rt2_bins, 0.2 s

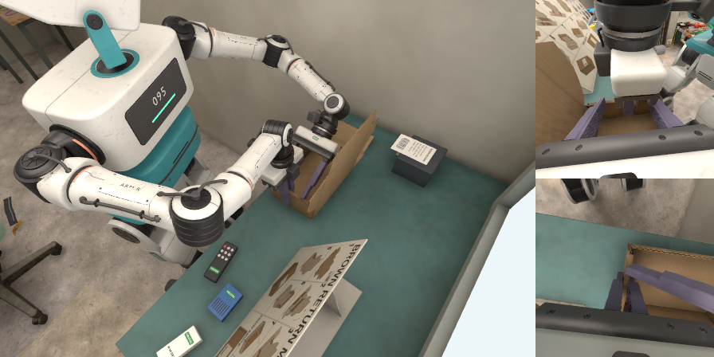R 426 47 36, 11 -5 -99, 32 95 -1, 9. L 432 57 86, -27 -79 -55, -95 33 0, 83. Base. Camera 590 -421 826, -25 53 -81, 94 34 -7

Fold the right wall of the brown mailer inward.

0 128 128 129 128 128 128 239 128 128 119 128 128 128 90 128 128 128
